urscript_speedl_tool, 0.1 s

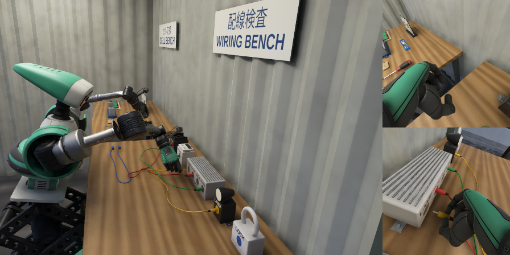R -28 594 1161, 36 93 10, 29 -1 -96, 1, tips 18 35 106, 19 56 108, 6 45 63, -10 43 56, -22 42 51. L -253 452 1602, 43 90 -1, -2 0 -100, 15, tips 17 -26 107, 17 -68 108, 6 -44 74, -10 -40 66, -21 -39 59. Base. Camera 625, 2 30 95, 100 -5 0

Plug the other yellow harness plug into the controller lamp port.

speedl(in_tool([0.009, 0.000, 0.005, 0.00, 0.00, 0.00]), a=5) # right
rq_move(255) # right
set_thumb([0.000, 0.000, 0.000]) # right
set_index([0.000, 0.000, 0.000]) # right
set_middle([0.000, 0.000, 0.000]) # right
set_ring([0.000, 0.000, 0.000]) # right
set_little([0.000, 0.000, 0.000]) # right
speedl(in_tool([0.000, 0.000, 0.000, 0.00, 0.00, 0.00]), a=5) # left
rq_move(214) # left
set_thumb([0.000, 0.000, 0.000]) # left
set_index([0.000, 0.000, 0.000]) # left
set_middle([0.000, 0.000, 0.000]) # left
set_ring([0.000, 0.000, 0.000]) # left
set_little([0.000, 0.000, 0.000]) # left
set_base([0.000, 0.000, 0.00])
